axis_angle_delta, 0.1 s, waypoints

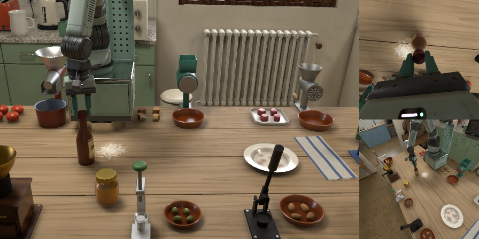R 313 -28 203, 0 0 -100, 27 -96 0, 31. Camera 1528 221 792, -89 6 -45, 5 100 3

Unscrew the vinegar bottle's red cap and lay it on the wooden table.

position: -0.1 0.1 -0.9; rotation: 0.03 0.07 1.00 10.0; gripper: 0.0
